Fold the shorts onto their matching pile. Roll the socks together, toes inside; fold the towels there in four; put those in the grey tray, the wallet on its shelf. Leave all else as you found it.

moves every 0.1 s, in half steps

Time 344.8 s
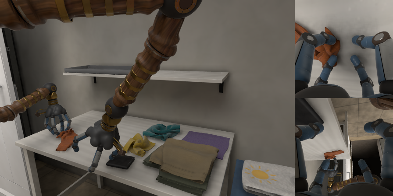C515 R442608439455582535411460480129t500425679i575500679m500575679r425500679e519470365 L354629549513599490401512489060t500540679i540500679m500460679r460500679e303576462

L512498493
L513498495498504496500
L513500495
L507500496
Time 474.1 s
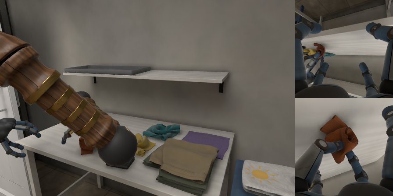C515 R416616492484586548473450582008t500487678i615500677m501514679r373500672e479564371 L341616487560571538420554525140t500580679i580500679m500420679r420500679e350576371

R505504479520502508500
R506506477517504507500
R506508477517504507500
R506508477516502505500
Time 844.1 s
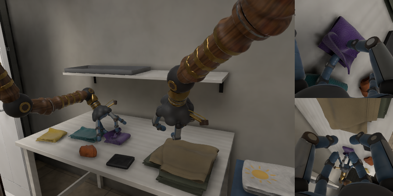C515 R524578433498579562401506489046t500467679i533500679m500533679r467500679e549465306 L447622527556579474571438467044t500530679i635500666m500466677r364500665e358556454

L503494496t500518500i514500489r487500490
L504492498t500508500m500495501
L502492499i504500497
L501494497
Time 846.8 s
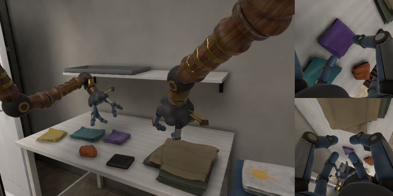C515 R524578433498579562401506489046t500467679i533500679m500533679r467500679e549465306 L442601530551583476575444465065t500542679i646500657m500458679r356500659e357556455

L503500496502500504500t500495500m500505500r498500498
L510502493504498507500
L517504489504498512500t500495500m500505500
L520506487506498515500t500499500m500502500
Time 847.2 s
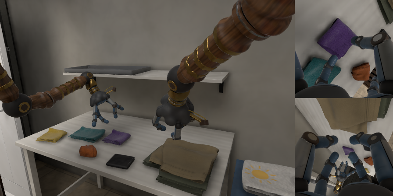C515 R524578433498579562401506489046t500467679i533500679m500533679r467500679e549465306 L444602529547586478578448464055t500537679i646500657m500462679r357500660e358556455

L520506487508498516500t500495498i498500502m500507497r499500499
L519508485507498514500t500498500i500501500m500502500r497500497
L519508485506498515500t500496499i499500501m500505499r498500498
L520510487507498517500t500493497i495500504m500511496r501500500
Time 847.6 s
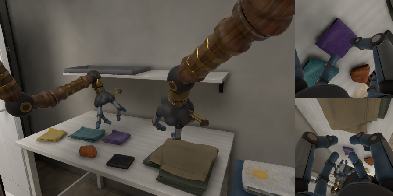C515 R524578433498579562401506489046t500467679i533500679m500533679r467500679e549465306 L449604526536592483584460463048t500533678i645500658m500466678r358500661e361556455

L519510488508498516500t500501501i501500499m500499501r495500496
L519510488507498514500r495500496
L519510488507498514500t500505502i503500497r495500496
L519512488507498514500r496500497
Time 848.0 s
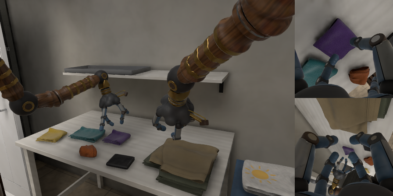C515 R524578433498579562401506489046t500467679i533500679m500533679r467500679e549465306 L452607524527596488588471463047t500534679i645500658m500467678r356500660e365555456

L516514487506498515500
L516512487507498517500
L517512489508500516500
L518514491507500514500
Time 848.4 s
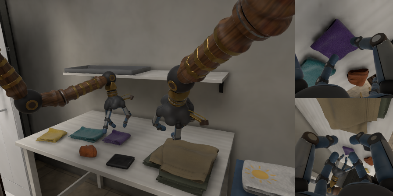C515 R524578433498579562401506489046t500467679i533500679m500533679r467500679e549465306 L456610522515599493592484463050t500535679i646500657m500465679r354500658e369553458

L519516488507500514500
L519516488507500514500
L517516489506500515500
L515518490507500517500
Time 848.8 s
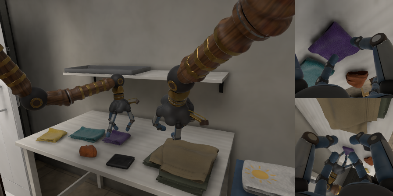C515 R524578433498579562401506489046t500467679i533500679m500533679r467500679e549465306 L461614520503600498593497463050t500535679i646500657m500465679r354500657e375550460

L511520492508500516500
L509522491507500514500
L504522495506500511500
L501522497504502507500
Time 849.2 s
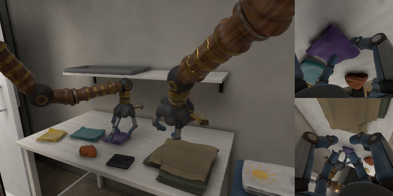C515 R524578433498579562401506489046t500467679i533500679m500533679r467500679e549465306 L463620518490599503592511463050t500535679i646500657m500465679r354500657e381547461

L497526499
L497526499
L497524499
L497520499
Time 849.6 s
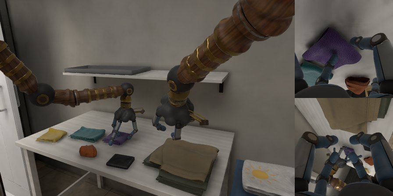C515 R524578433498579562401506489046t500467679i533500679m500533679r467500679e549465306 L463626519488599504592512463050t500535679i646500657m500465679r354500657e382547461

L497514499
L497508499
L497504499
L497502499
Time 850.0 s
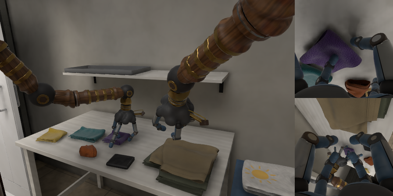C515 R524578433498579562401506489046t500467679i533500679m500533679r467500679e549465306 L463628518488599504592512463050t500535679i646500657m500466679r354500657e382547461

hold
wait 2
L497502499
L497504499
L497504499
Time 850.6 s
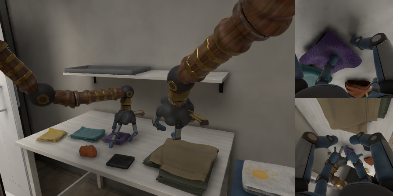C515 R524578433498579562401506489046t500467679i533500679m500533679r467500679e549465306 L463629518488599504592512463050t500535679i646500657m500466679r354500657e382547461

L497504499
L497504499
Lm501498501
L497504499
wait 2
Lt500497500m501501501
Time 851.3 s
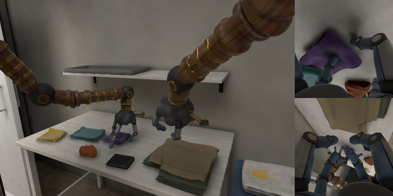C515 R524578433498579562401506489046t500467679i533500679m500533679r467500679e549465306 L463629519488599505592513463050t500535679i646500657m499466678r354500657e383547461

L495504498500498500500t500495500m501504501
L493504499
L493504499501500502500t500495500m500504500
Lt500495500m500499500
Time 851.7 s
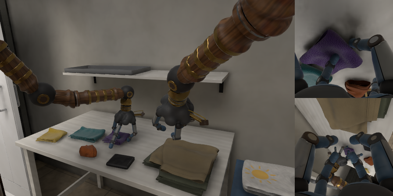C515 R524578433498579562401506489046t500467679i533500679m500533679r467500679e549465306 L462629519487599505592514464041t500529679i646500657m500469679r354500657e383546461

L496504500501500502500t500495500
L496504500502500504500t500495500
L493504499502500504500t500495500
L493504499502500504500t500495500
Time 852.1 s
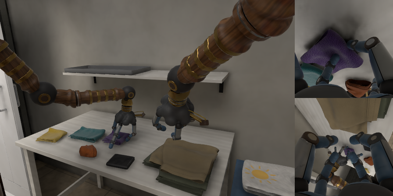C515 R524578433498579562401506489046t500467679i533500679m500533679r467500679e549465306 L462630519484598507592517464034t500523679i646500657m499470678r354500657e384546462

L493504499502500504500t500495500
L493504499501500506500t500496500
L493506499502500508500t500495500
L493506499505500509500t500496500
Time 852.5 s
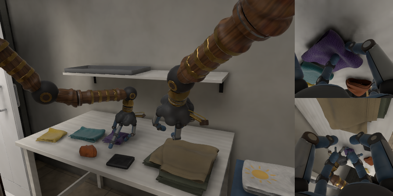C515 R524578433498579562401506489046t500467679i533500679m500533679r467500679e549465306 L462630519480598508591521464028t500517678i646500657m500470677r354500657e386544462

L491504500505500509500t500496500
L493504499503500510500t500496500
L493504499
L493504499t500497501
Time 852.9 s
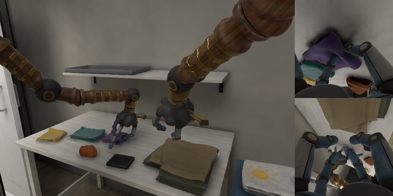C515 R524578433498579562401506489046t500467679i533500679m500533679r467500679e549465306 L461630520474596510589528465023t500511678i646500657m500468678r354500657e389543463

Lt500497501
L495504498t500497501
L495506498t500496500
Lt500495501
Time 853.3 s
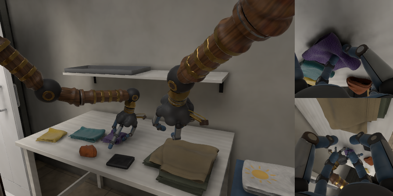C515 R524578433498579562401506489046t500467679i533500679m500533679r467500679e549465306 L461630520474596510589528465020t500506679i646500657m500467679r354500657e389543463

Lt500495501m500501500
L493506499t500495496i497500503m500510496r503500503
Lt500490492i495500505m500519493r507500506
Lt500488490i492500506m500523490r508500506
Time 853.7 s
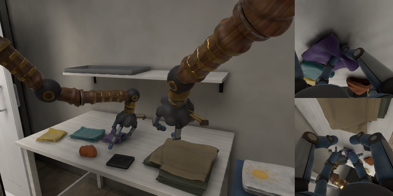C515 R524578433498579562401506489046t500467679i533500679m500533679r467500679e549465306 L460631520473596510589529465013t500501678i644500659m500469678r357500660e389543463

Li492500506r508500506
L497502499i492500506r508500506
Li492500505r508500505
Li492500505r508500505
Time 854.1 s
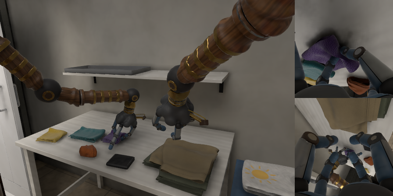C515 R524578433498579562401506489046t500467679i533500679m500533679r467500679e549465306 L460631520473596510589529465010t500500676i635500666m501470677r366500667e389543463

L497498499500500500500i492500505r508500505
L496496500i492500505r508500505
L496492500498502496500i492500505r509500505
L491486500i491500504r509500504
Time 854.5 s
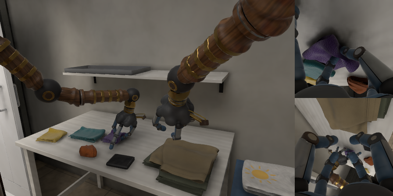C515 R524578433498579562401506489046t500467679i533500679m500533679r467500679e549465306 L460630520473596510589529465010t500500676i625500672m501471677r376500673e388543463

L489478501i492500504r507500503
L489476501501500497500
L488476504
L488476504499502498500
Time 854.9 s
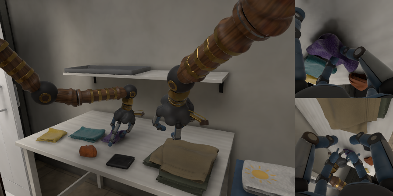C515 R524578433498579562401506489046t500467679i533500679m500533679r467500679e549465306 L458625520475596510589527464009t500500676i616500677m501472677r384500676e385545462

L490476503r501500501
L489478501499500498500
L492480502
L494486501
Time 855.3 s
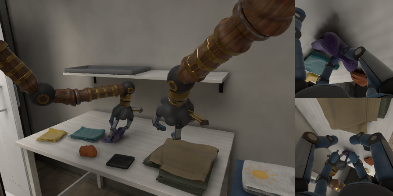C515 R524578433498579562401506489046t500467679i533500679m500533679r467500679e549465306 L457621521477597510590525464009t500500676i616500677m501472677r384500677e382547462

L496490500
L496494500
hold
hold
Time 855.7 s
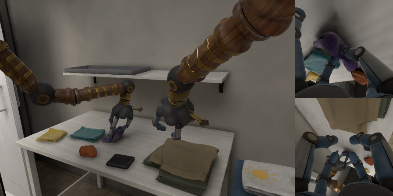C515 R524578433498579562401506489046t500467679i533500679m500533679r467500679e549465306 L456619521476597510590526464009t500500677i616500677m501472677r384500677e382546462

hold
R497496499 L497496499
R497484499e501488502 L497484499e503482505
R497468499e501470502 L497468499e503464505
R496454497e503456505 L497454499e505454504
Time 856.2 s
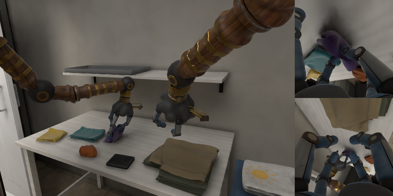C515 R525573433498579562401506489046t500467679i533500679m500533679r467500679e549462306 L456614522476597510590526464009t500500676i616500677m501472677r384500677e382543462

R495446498e505446506 L496446497e504456503
R497450499e505452506 L496450497e504458503
R497460499e503460505 L497460499e506456503
R497462499e503462505 L497462499e506454503
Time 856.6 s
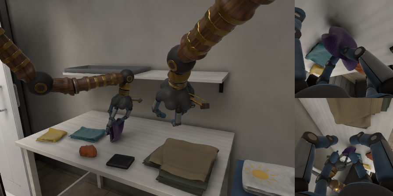C515 R524563433498579562401506489046t500467679i533500679m500533679r467500679e549451306 L456604521476597510590526464009t500500677i616500677m501472677r384500677e382534462

R496456500e503458505 L498456501e506454503
R496456500e503458505 L497456499e505456504
R497460499e503460505 L497460499e505456504
R497468499e503468505 L497468499e506456503
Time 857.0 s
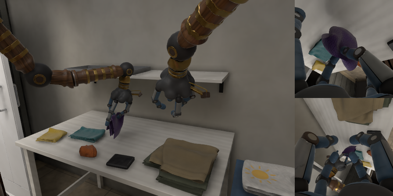C515 R524554433498579562401506489046t500467679i533500679m500533679r467500679e549443306 L456595521476597510590526464009t500500676i616500677m501472677r384500677e382525462

Re501482506 L497482499e505466502
R496496497
hold
R497496499
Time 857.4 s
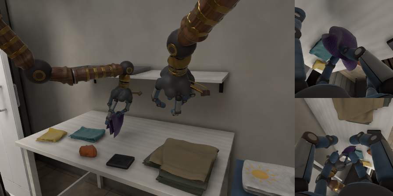C515 R524553433498579562401506489046t500467679i533500679m500533679r467500679e549441306 L456594521476597510590526464009t500500676i616500677m501472677r384500677e382521462

hold
hold
L494494497500506500500
L490490494500512500500
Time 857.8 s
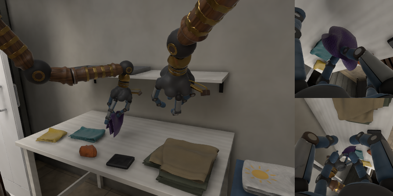C515 R524553433498579562401506489046t500467679i533500679m500533679r467500679e549440306 L456594521477597511588526461009t500500676i616500677m500472677r384500677e382522462

L486486491501518502500
L484482490501522502500
L484480490501524502500
L484478490501524502500
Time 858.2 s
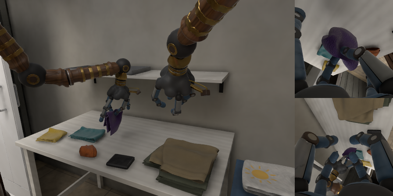C515 R524553433498579562401506489046t500467679i533500679m500533679r467500679e549440306 L453590519478596515580527447009t500500676i616500677m499472677r384500677e377525459

L484478490502524504500
L482478491502524504500
L483478493501522502500
L483478493501524502500
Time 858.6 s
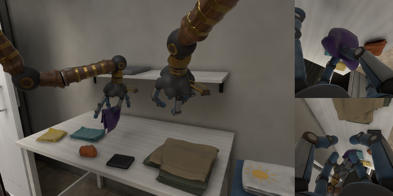C515 R524553433498579562401506489046t500467679i533500679m500533679r467500679e549440306 L450585518480596520569528433009t500500676i616500677m498472677r384500677e372528456

L484476495504524503500
L484476495504524503500
L482474496504522503500
L484474495504522503500
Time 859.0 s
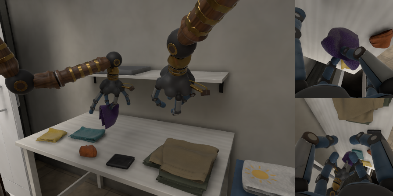C515 R524553433498579562401506489046t500467679i533500679m500533679r467500679e549440306 L447580517483595526555531422009t500500676i616500677m497472677r384500677e368530452

L482476496506524503500
L482474496506524503500
L482474496505522502500
L483474498505522502500
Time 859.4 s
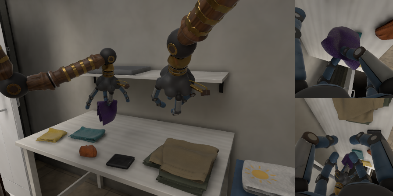C515 R524553433498579562401506489046t500467679i533500679m500533679r467500679e549440306 L444574517487594533540535415009t500500676i616500677m496472677r384500677e363533448

L482474496508522503500
L483472498508524503500
L481472499505524502500
L481470499505522502500
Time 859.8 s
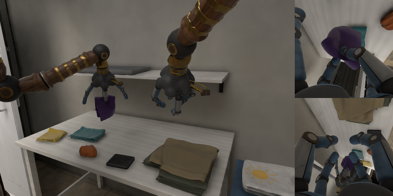C515 R524553433498579562401506489046t500467679i533500679m500533679r467500679e549440306 L441569517492592539525539412009t500500676i616500677m495472677r384500677e359535442

L481468499508522503500
L479468499508522503500
L481468499507524501500
L480464501507524501500
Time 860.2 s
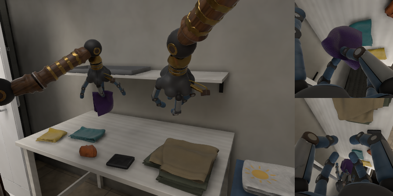C515 R524553433498579562401506489046t500467679i533500679m500533679r467500679e549440306 L437561517500589545506545411008t500500676i616500677m494472677r384500677e355537435

L481462503508522503500
L480462506506522503500
L480460506506522503500
L479454507507522501500
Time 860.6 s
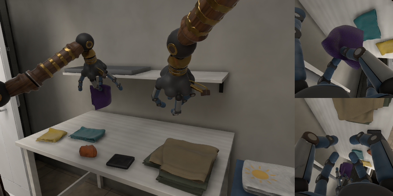C515 R524553433498579562401506489046t500467679i533500679m500533679r467500679e549440306 L434553518505587548492549413008t500500676i616500677m494472677r384500677e354538431

L478444509508520498500
L479442511508518498500
L484462508
hold
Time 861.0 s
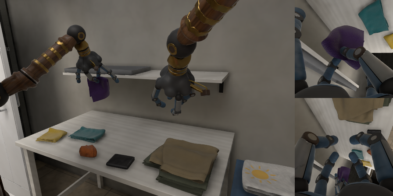C515 R524553433498579562401506489046t500467679i533500679m500533679r467500679e549440306 L431542520513585551482553417008t500499676i616500677m493472677r384500677e353538430

L498498501
hold
L497496499502502499500
L489476506504506498500
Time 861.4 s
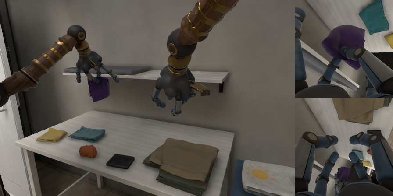C515 R524553433498579562401506489046t500467679i533500679m500533679r467500679e549440306 L431542521513585551481553417008t500499676i616500677m493472677r384500677e353538430

L481448512506512499500
L480434517506514499500e495494539
L479434520505514497500e494494546
L480434522505514497500e495492547
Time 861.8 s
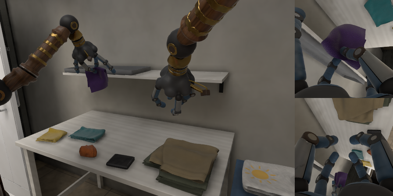C515 R524553433498579562401506489046t500467679i533500679m500533679r467500679e549440306 L427528525520582554473557422008t500499676i616500677m493472677r384500677e352538436

L483434520506514499500
L485432524506514499500
L486434525505516497500
L491436530504512498500
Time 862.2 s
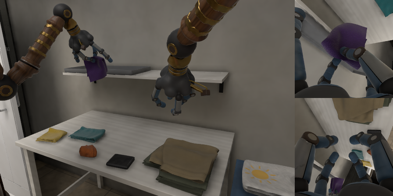C515 R524553433498579562401506489046t500467679i533500679m500533679r467500679e549440306 L425515529526580555466561428008t500499676i616500677m493472677r384500677e351535447

L495438534
L502440539498502501500
L507444544
L511448546498502501500
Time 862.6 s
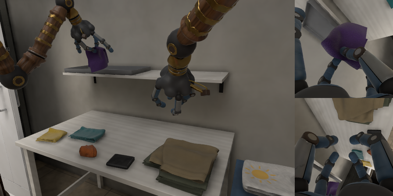C515 R524553434498579562401506489046t500467679i533500679m500533679r467500679e549440306 L427500540527580554464560429007t500499676i616500677m493472677r384500677e352527465

L511450551
L513454552500502500500
L514460553e508454563
L517468559499502498500
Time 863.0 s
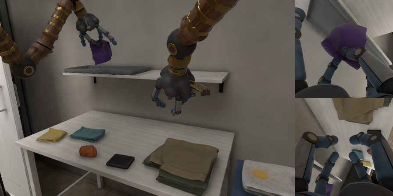C515 R524553433498579562401506489046t500467679i533500679m500533679r467500679e549440306 L431491552527581553463559428007t500499676i616500677m493472677r384500677e355517481

L521476561497504499500
L523486562
L524494564498500501500
L524498564498500501500
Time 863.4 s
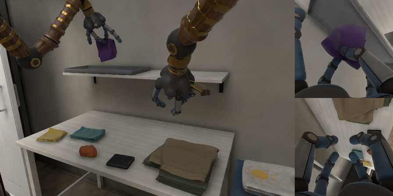C515 R524553433498579562401506489046t500467679i533500679m500533679r467500679e549440306 L436489565527582550462557427007t500499676i616500677m493472677r384500677e358508491

L523498562498502501500
L523500562498500501500
L524502564498500501500
L526504563496500502500
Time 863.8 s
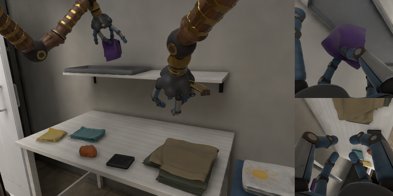C515 R524553433498579562401506489046t500467679i533500679m500533679r467500679e549440305 L442489579526584548461554426007t500499676i616500677m493473677r384500677e363500498

L526504563
L528506562498500501500
L527508560498502501500e519454528
L524508555
